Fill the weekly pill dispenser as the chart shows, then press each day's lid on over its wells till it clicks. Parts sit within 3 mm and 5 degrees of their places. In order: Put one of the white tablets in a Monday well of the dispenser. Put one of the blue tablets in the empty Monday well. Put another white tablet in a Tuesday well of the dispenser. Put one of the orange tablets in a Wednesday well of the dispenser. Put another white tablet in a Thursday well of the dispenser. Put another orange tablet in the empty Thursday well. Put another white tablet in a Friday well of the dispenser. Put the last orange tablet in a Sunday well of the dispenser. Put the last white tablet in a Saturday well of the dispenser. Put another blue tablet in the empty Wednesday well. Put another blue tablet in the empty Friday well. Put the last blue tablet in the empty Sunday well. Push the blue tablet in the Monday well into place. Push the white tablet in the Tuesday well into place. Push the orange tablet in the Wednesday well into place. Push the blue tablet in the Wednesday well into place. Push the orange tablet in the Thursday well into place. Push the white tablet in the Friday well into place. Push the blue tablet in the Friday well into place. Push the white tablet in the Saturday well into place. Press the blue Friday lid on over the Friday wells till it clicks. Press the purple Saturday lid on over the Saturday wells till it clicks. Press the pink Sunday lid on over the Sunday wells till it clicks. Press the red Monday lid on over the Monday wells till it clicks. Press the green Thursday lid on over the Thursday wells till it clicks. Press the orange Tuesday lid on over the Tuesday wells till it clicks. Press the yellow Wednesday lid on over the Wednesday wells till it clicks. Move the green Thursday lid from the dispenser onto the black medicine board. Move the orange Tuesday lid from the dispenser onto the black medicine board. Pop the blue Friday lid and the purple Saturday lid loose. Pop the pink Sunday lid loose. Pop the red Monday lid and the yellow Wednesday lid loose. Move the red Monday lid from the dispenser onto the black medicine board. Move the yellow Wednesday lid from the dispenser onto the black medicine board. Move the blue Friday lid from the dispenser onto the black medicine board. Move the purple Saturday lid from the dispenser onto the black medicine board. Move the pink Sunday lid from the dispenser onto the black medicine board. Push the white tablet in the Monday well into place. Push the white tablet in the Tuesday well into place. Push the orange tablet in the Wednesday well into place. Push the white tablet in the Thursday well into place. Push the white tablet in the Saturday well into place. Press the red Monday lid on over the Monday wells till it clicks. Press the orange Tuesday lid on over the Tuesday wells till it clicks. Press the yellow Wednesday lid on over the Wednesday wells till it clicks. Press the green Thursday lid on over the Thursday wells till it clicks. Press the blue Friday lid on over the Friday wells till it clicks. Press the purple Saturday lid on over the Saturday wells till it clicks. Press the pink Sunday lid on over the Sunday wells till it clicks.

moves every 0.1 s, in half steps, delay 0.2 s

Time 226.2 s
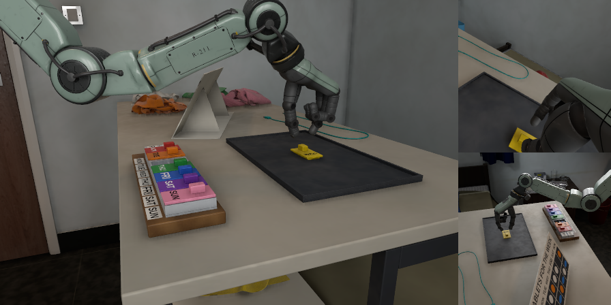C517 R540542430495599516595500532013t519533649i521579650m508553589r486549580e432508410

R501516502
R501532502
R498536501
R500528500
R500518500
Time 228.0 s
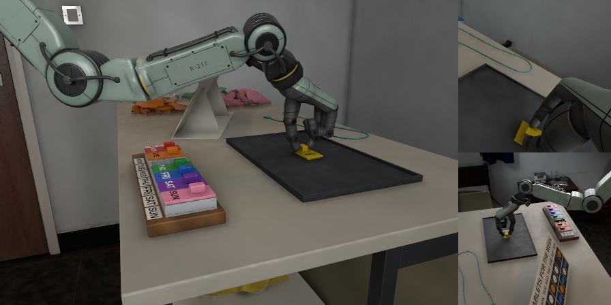C517 R540550431495599517595499531006t519538649i521574651m508553589r486549580e431510410

R500498500t502515495i503485495
R500488500m500500496r500500496
R497476500498502501500i502485495m500500496r500500497
R481470492498514501500m500500496r500500497
R462470484500526500500m500500496r500501497
R450472478500532500500
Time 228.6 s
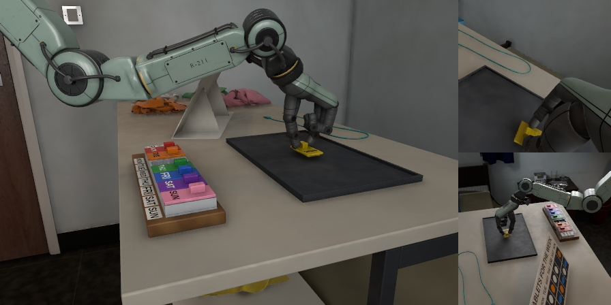C517 R539546430495599516596500529006t519538649i522574650m508553583r486549574e429511411

R447474478500534500500m500500496r500501497
R447476478500534500500
R446480476501534502500m500500497r500501497
R445482475500536503500
R445482475498536501500m500501498r500501498
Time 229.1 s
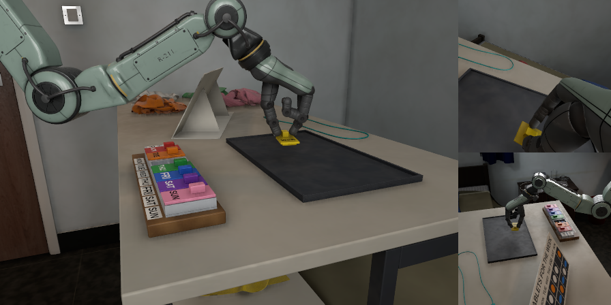C517 R526539424501599517600499499007t519538649i521574650m508553578r486550570e415520412

R443482476498534501500
R443484476500534503500
R445486475500536503500
R445488475500536500500
R443488476500534500500
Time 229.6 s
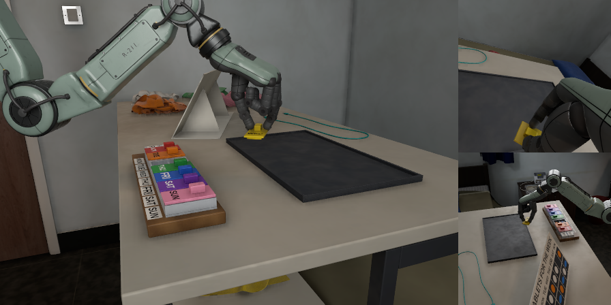C517 R509534417507598516593499462007t519538649i521574650m508554576r486551568e403525414

R443488476500534503500
R443492476500534503500
R443494476498534501500
R443496476498536501500
R442498474500536503500
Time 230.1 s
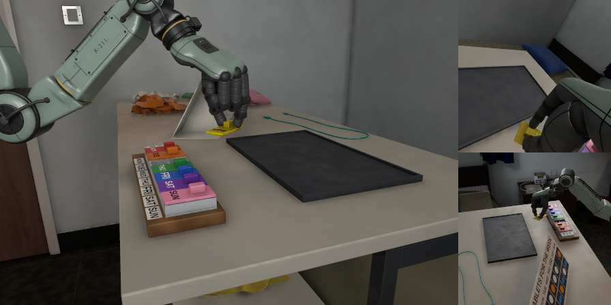C517 R495531411512598513577499437007t519538649i521574650m508554576r486551568e393528415

R442504474500536503500
R443508476500536503500
R444516477500534503500
R447522478498534501500
R461528482498530501500
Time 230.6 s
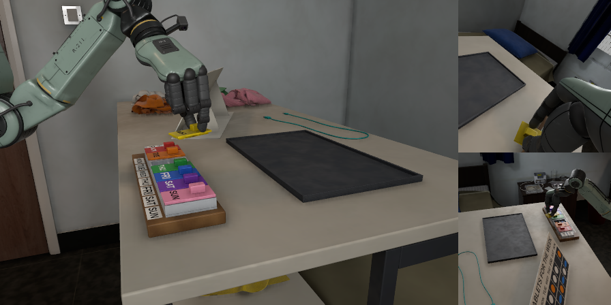C517 R480531404515598509552500414007t519538649i521574650m508554576r486551568e383529415

R473528488498524501500
R488518494
R496506498501504502500
hold
R500500500
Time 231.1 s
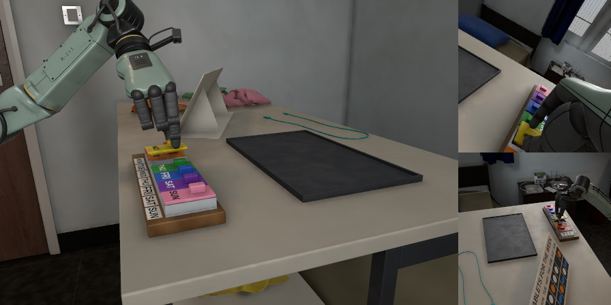C517 R472537400517598505533499406007t519538649i521574650m508554576r486551568e378530414

R500502500498500501500
R504514499
R507526499
R504524499501502502500
R502516499
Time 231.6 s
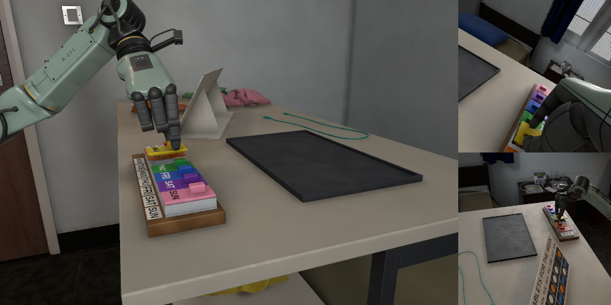C517 R473540400516599505533499406007t519538649i521574650m508554576r486551568e377530414

R500512500500500500500
R500514500
R500528500
R500544500
R498552501
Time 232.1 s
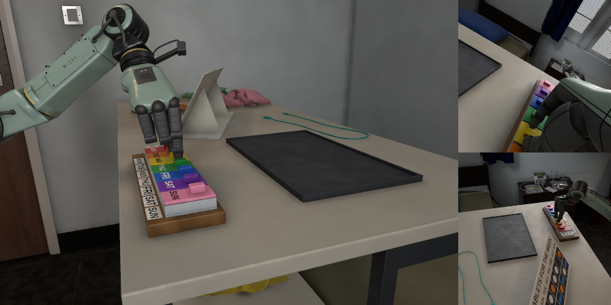C517 R473544400517598505532499405008t519537649i521573650m508554575r486551568e376530414

R500560500
R501562502
R501558502
R501538502
R501518502
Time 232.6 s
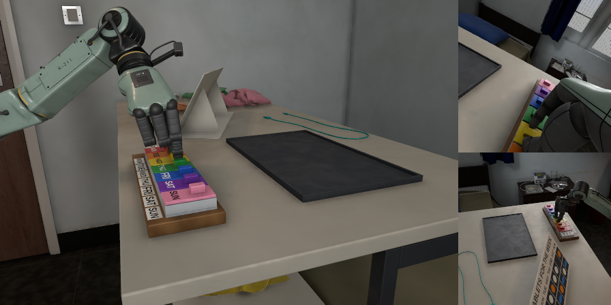C517 R473544400519598506532500405008t520537649i522573650m508554575r486551568e374530414

R501502502
R500492503
R498490501
hold
hold
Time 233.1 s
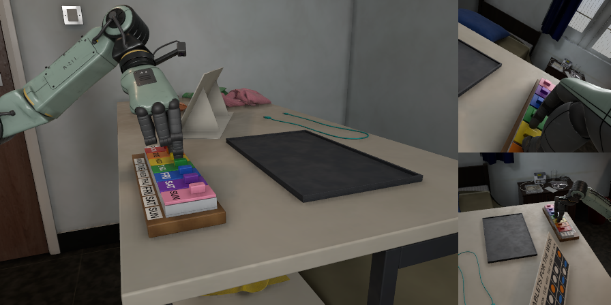C517 R473543400515599505532500405007t520538649i521574650m508554575r486551568e376531414

R500494500
Ri502486495
R500496500t501506498i501496498m500500502r500499502
R500498500t500487500i499514500m500498508r500498507
Rt500474500i499526500m500499512r500497509
Rt499472501i498527501m500499510r500498508
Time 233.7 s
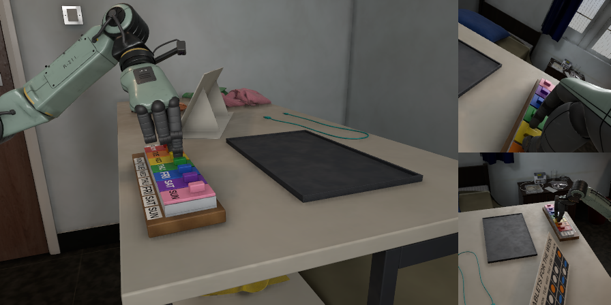C517 R473543400516599505532500405007t520538648i521573650m508554577r486550569e376530414

R500490500t499479500i498522500m500500506r500500506
R503478498500498500500t499475500i498526500
R518480484500492503500t499476499i498526499m500500502
R533486471500484503500t500483499i499518499
R536484459498474504500t500495500
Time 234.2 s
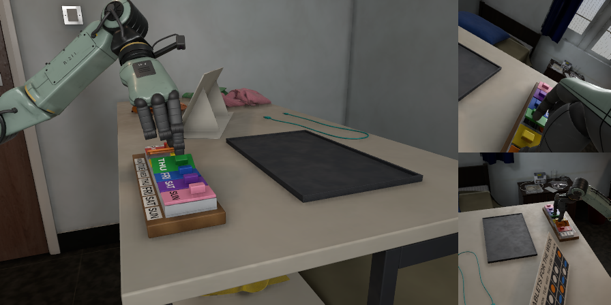C517 R473539400516599505533499406043t519513648i520598649m508552589r486549580e380530414

R530482451498466504500t500505501i500503500
R516476449498464504500t500509501i501492501
R508472448497464502500i500489501
R502474448495466504500i500492501
R497478447495466504500
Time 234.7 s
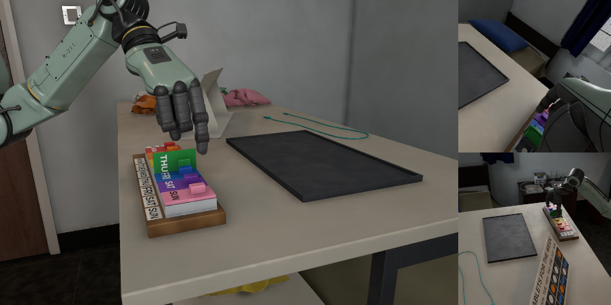C517 R480533388510599507558500419053t519508649i519608649m508552590r486549580e386529411

R491478446497464502500
R485478448497466502500
R479480450494466502500
R474482454494466502500
R468484456495466504500
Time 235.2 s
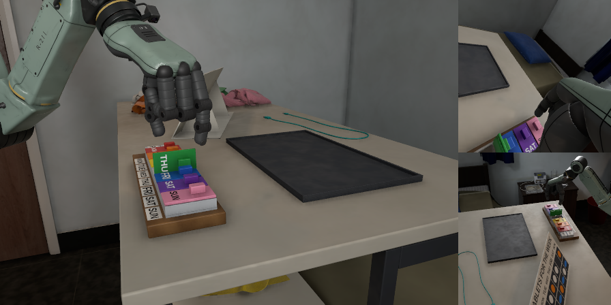C517 R477526372504600506584499446048t519510649i519602650m508552590r486549580e389528405

R462488458495464504500
R456494466496464501500
R452498474496466501500
R455502484496470501500
R461506492496476501500
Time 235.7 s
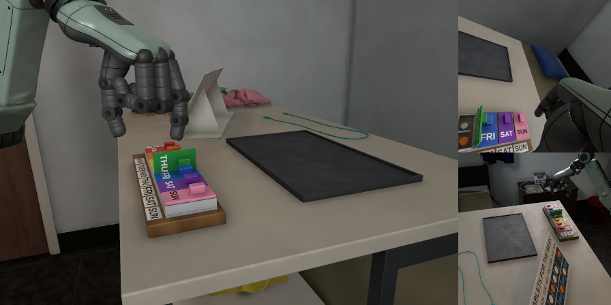C517 R467524362502600502597499474048t519510649i519602650m508552590r486549580e387528399

R476506498498486501500
hold
hold
hold
hold
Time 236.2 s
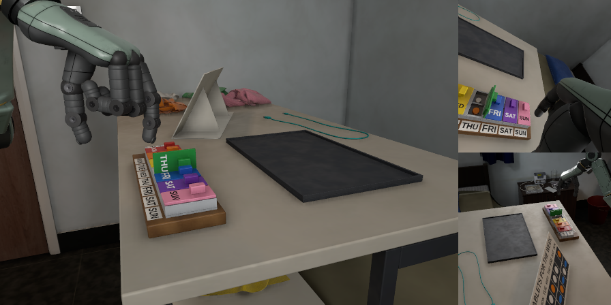C517 R460525360501600500599499489048t519510649i519602650m508552590r486549580e384528399

R513502513500496500500i500499500
R528506526500490500500t500504500i500496500
R538516536498482501500t500508500i500492500
R543524542500474500500t500510500i500490500
R544530544500470500500t500511500i500489500
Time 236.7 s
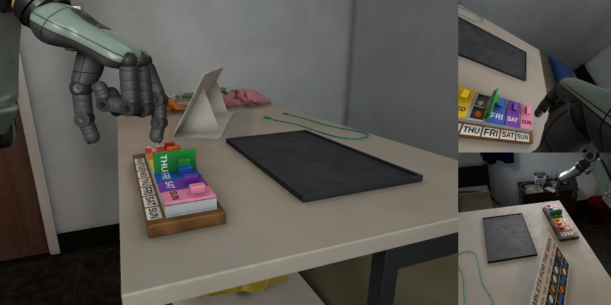C517 R465526364501600500600499494045t519512649i519600650m508552590r486549580e386528400

R543532542500468500500t500510500i501489500
R540534542502470499500t500510500i500494500
R537532537502472499500t500502500i500494500
R528526529502478499500t500503500i500497500
R520520520500484497500t500500499i500496499
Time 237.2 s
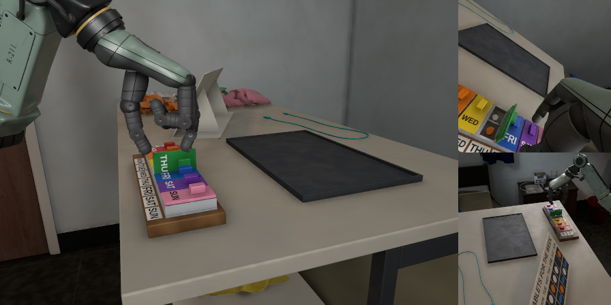C517 R477535377500600500597500525022t519528649i520585650m508552590r486549580e390528400

R510510510t501507499i501492499m500500498r500500498
Rt500502500i500499500m499500500r500499500
Rt500503500i500497500m500500499r500500499
R500500500t499498501i499504501m500500501r500500501
Ri500503500
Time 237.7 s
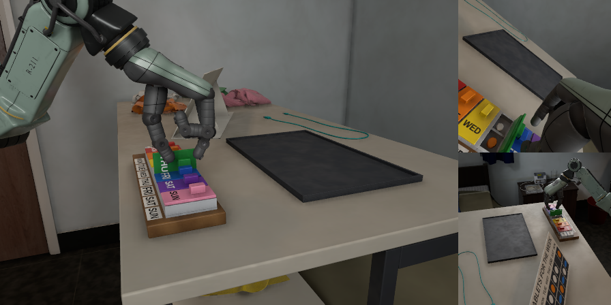C517 R480538380501600500595499532016t520531648i520579650m508552589r486548579e390528401

R496502508
R494502515
R495502516
R497500515
R495500514
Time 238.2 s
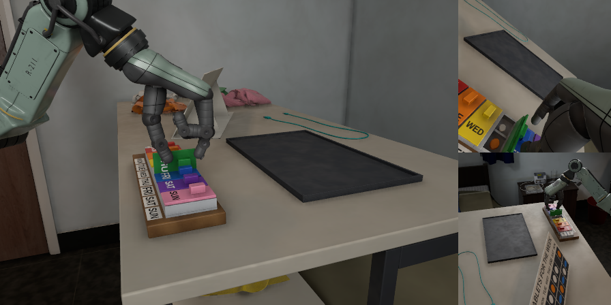C517 R479538381501600500595499532019t519529649i520582650m508552590r486549580e389528402

R494500512
R495500514
R495500514
R497500512
R497498512
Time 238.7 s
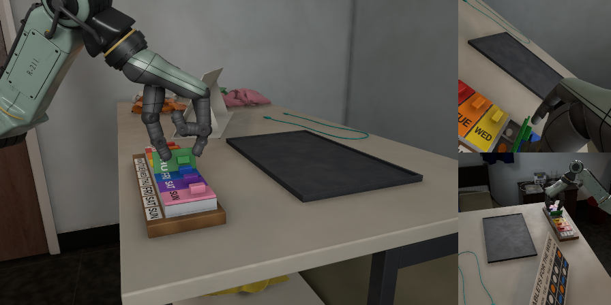C517 R478538385501600500595499532019t519529649i520582650m508552590r486549580e387529404

R494494515
R492492516
R495490514
R496490511
hold
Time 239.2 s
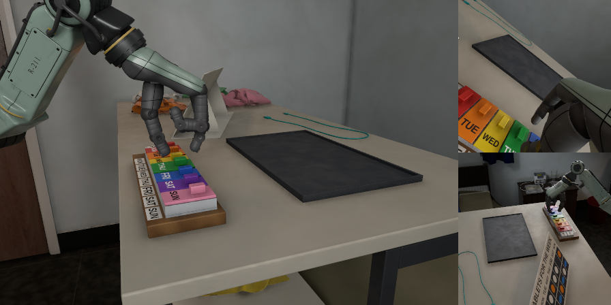C517 R477537390501600500595499531019t519529649i520582650m508552590r486549580e386529405

hold
R500500500
hold
R501502502
R503512500501500502500
R503522500500498503500
R503526500
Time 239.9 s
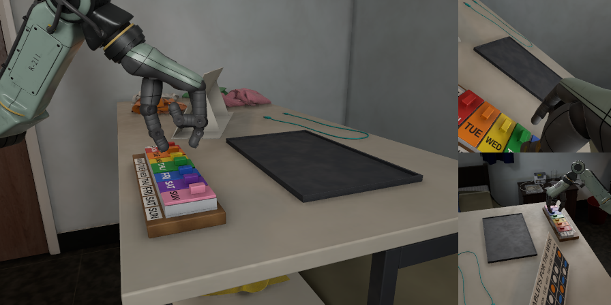C517 R477536390501600500595499532019t519529649i520582650m508552590r486549580e385529405

R501524502500500500500
R500518500
R500512500
hold
hold
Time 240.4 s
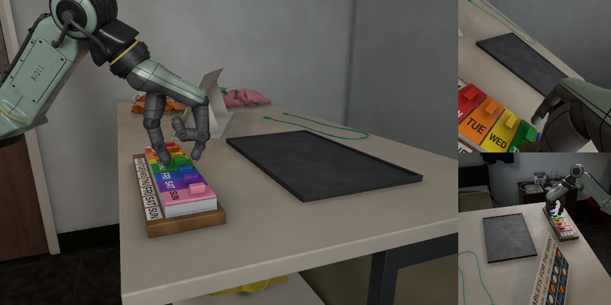C517 R477542390500600500595500532019t519529649i520582650m508552590r486549580e383529406

Rt501505500i500497500
Rt500507500i500496500
Ri500496500
Rt500508499i500496500
Rt500507499i500496500
Rt501507499i501496500
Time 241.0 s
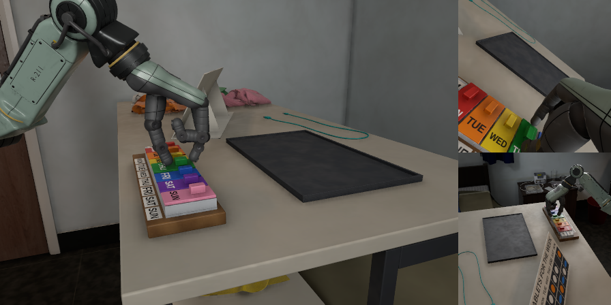C517 R477542390499600500595501532014t519533649i521579650m508552590r486549580e383529406

Rt501503500i501495500
Ri500499500
Rt501507498i500494498m500500499r500500499
Rt501513496i501489496m500499496r500500496
Rt502517495i502486495
Ri502488496m500500496r500500496
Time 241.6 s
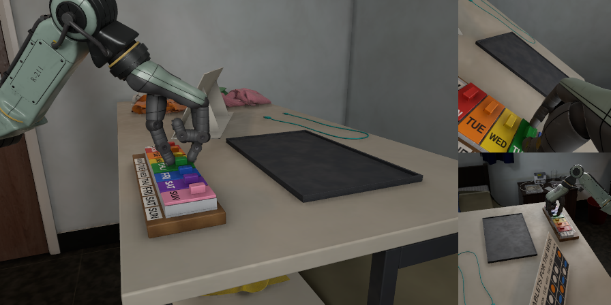C517 R477542390500600500595500532007t519537649i521574650m508552588r486549578e383529406

R500496500i502488496m500500496r500500497
R500486500m500500496r500500497
R512476506m500500496r500501497
R532470515
R557472524m500500496r500501497
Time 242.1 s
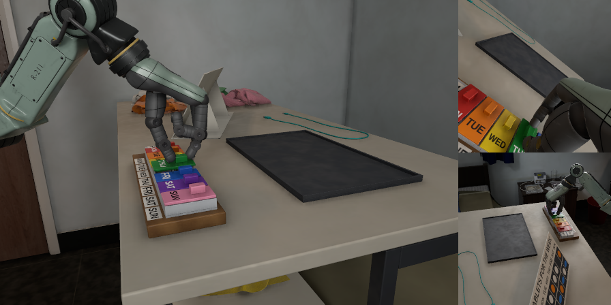C517 R479539391500600500595500532006t519538649i521573649m508552581r486549572e385529406

R576476532
R587482536m500500497r500501497
R591488538m500501498
R592492540500500497500
R592496540m500502499r500501499
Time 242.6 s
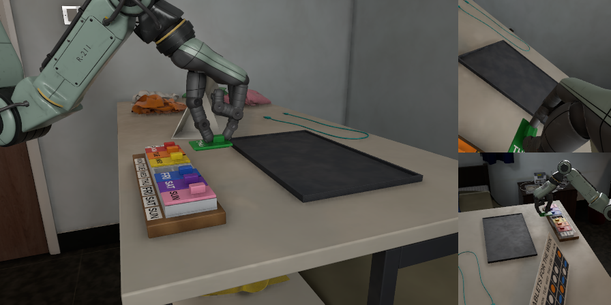C517 R501534401499600500595501532006t519538649i521574649m508553577r486551569e403524404

R592506540
R592514540
R584524536
R572532530
R553536522
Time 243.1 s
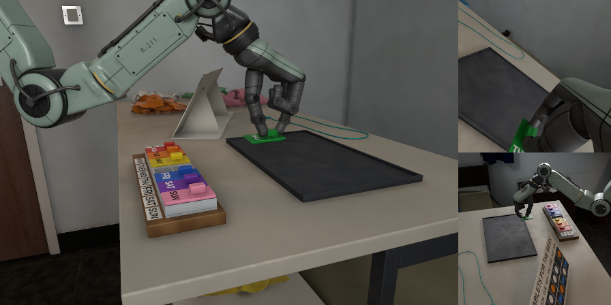C517 R524536410499600500595501532007t519538649i521574649m508554576r486552568e421516406

R531536514
R515526506
R506512501
hold
hold
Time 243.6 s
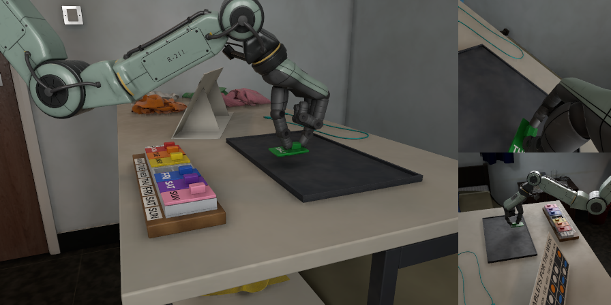C517 R532544414500600500595500532007t519538649i521574649m508554576r486552568e424514407

hold
R500514500499502498500
R500526500
R498524501
R500516500
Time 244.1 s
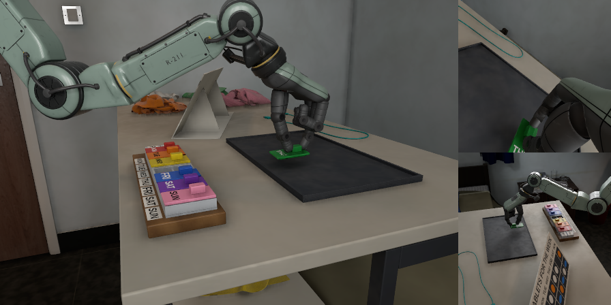C517 R532547414501600500595500531007t519538649i521574649m508554576r486552568e423515408

R500508500
R500504500
hold
hold
hold
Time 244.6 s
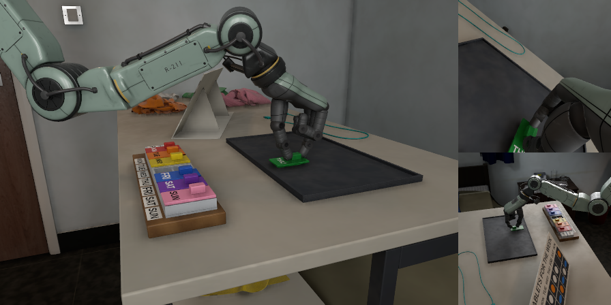C517 R532549414501600500595499531007t519538649i521574649m508554576r486552568e422515408

R500500500t501508498i501493498
Rt499500500i500499500
Rt500499500i500501500
hold
Rt501499500i500501500
Ri500501500
Rt500496500i499504500
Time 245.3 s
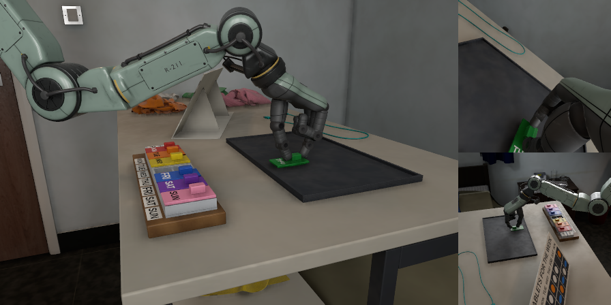C517 R532549414501600500595499531010t519536649i521576650m508554576r486552568e422515408

hold
Rt500496500m500500502r500499503
Rm500498508r500499506
Ri500501500m500499505r500499506
Ri500501500m500497506r500499506
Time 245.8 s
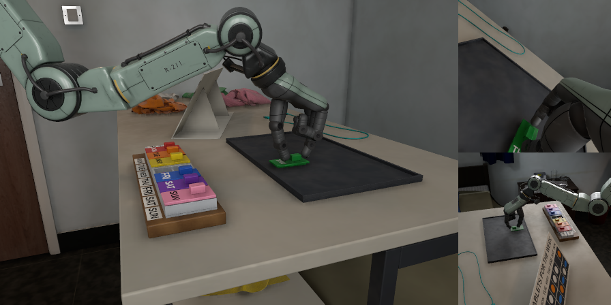C517 R532549414501600500595499531016t519531649i520580650m508553579r486551571e422515408

Rm500498505r500499505
Ri500501500r500498505
R500494500
R500484500m499501502
R487474500
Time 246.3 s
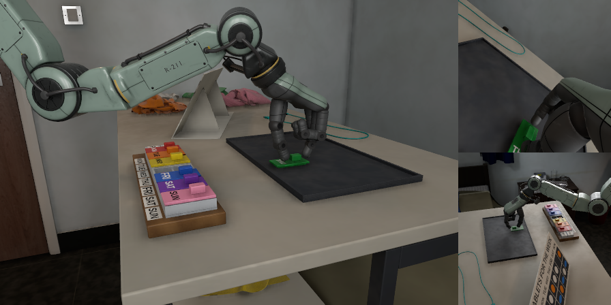C517 R532549414501600500595499531016t519531649i520581650m509550587r486548579e422515408

R464468500
R439468497m500501502
R419470494
R407472494
R401476493m500501501
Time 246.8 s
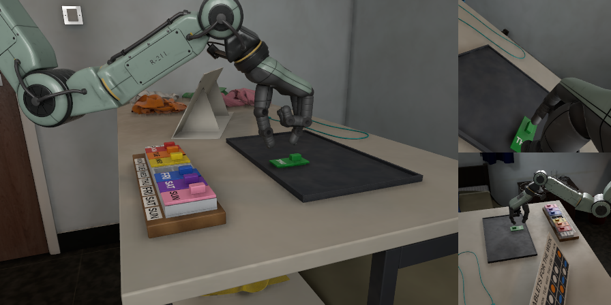C517 R517540413502600500595498531017t519531649i520582650m508552589r486548579e414520408

R401480493
R401482493
R399484495
R398488493
R404494494
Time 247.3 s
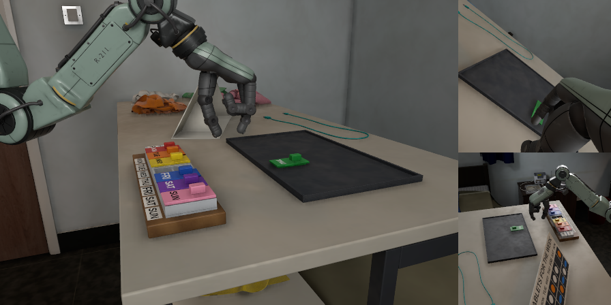C517 R493535412502600500595498531017t519531649i520582650m508552590r486548579e395527409

R412500495
R431506496
R450510498
R470510498
R489506499501498502500
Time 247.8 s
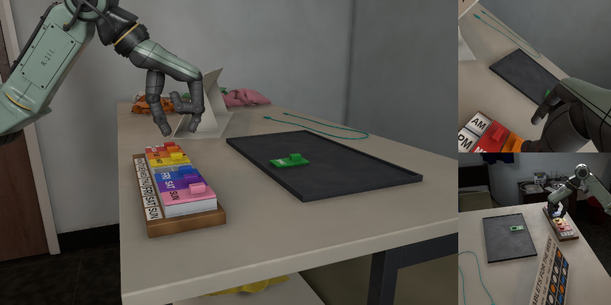C517 R472534411502600500595498531017t519531649i520582650m508552590r486548579e377530411

R497502500
hold
hold
R502516499500500503500
R503530498
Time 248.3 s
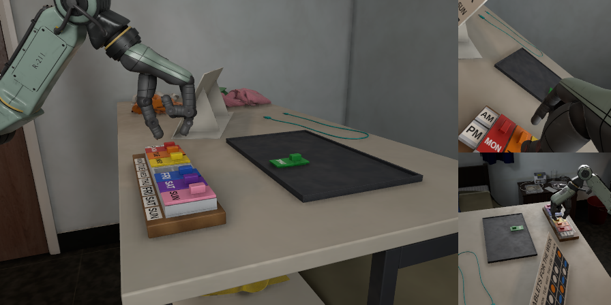C517 R470535410501600500595499532017t519531649i520582650m508552590r486548579e376530411

R502532499500500503500
R499528498
R499520498
R500510500
R500504500
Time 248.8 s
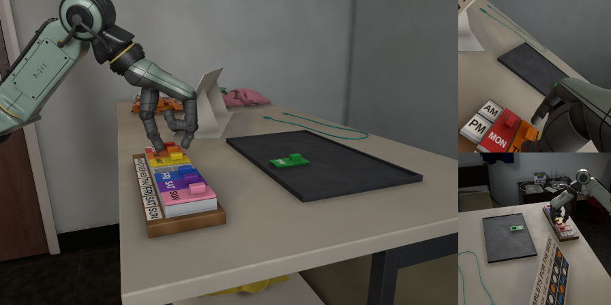C517 R470543410499600500595501532017t519531649i520582650m508552590r486548579e373530412

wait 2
Rt500504500i500498500
Rt500505500i500496500
Rt500505500
Rt500506499i500496500
Rt500506499i499501500
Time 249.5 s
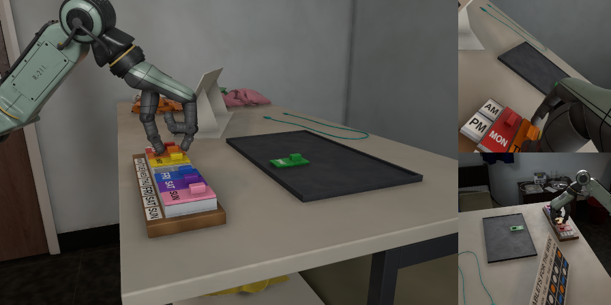C517 R470543410499600500595501532014t519533649i521580650m508552590r486548579e373530412

Rt500506500i500501500
hold
Rt500505500
R501504502t500507499
Rt500508499
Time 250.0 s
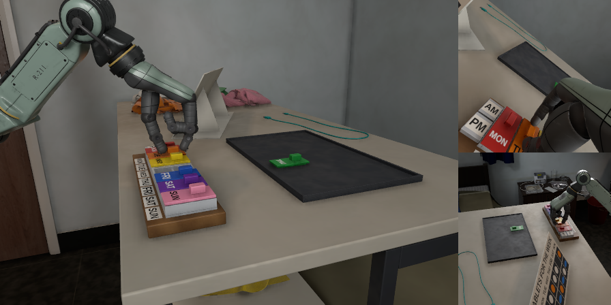C517 R470543410499600500595501532010t519537650i521580650m508553590r486548579e373530412

Rt501503499i500499500
Rt501508498i500494499m500500498r500500499
Rt502513496i502488497m500499496r500500497
Rt502518495i502485496r500500496
Rt502517495m500500496
Rt502517495m500500496r500500497
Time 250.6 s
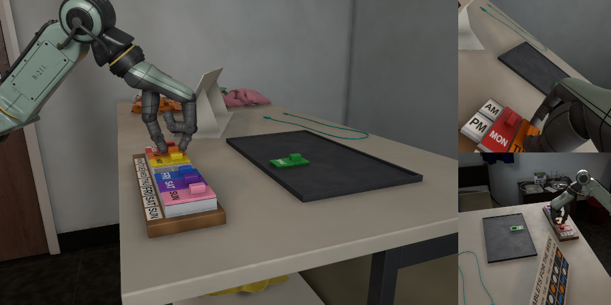C517 R470543410499600500595501532005t519539649i521576649m508552587r486548577e373530412

Rm500500496r500500497
Rm500500496r500500497
Rm500500496r500501497
R503502500m500500496r500501497
R503498500
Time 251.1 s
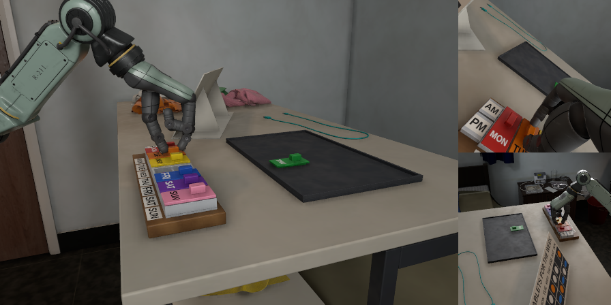C517 R470543410499600500595501532005t519540649i521575649m508552581r487548572e373530412

R501496502m500501497r500501497
hold
hold
Rm500501499r500502499
hold
